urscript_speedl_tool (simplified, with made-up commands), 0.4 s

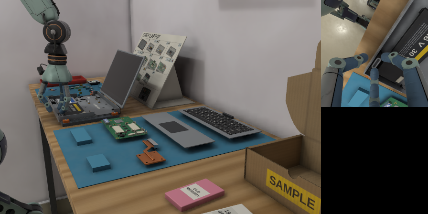R -354 299 1027, -10 99 -4, 90 11 42, 31, tips 0 -23 146, 21 12 147, -21 12 147. Base. Camera 345, 0 28 96, 100 2 0

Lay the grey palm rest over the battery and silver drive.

speedl(in_tool([-0.002, 0.014, -0.011, 0.00, 0.00, 0.00]), a=5)
rq_move(202)
set_thumb([0.000, 0.000, 0.000])
set_index([-0.002, 0.000, -0.003])
set_middle([0.000, 0.000, 0.000])
set_base([0.000, 0.000, 0.000])
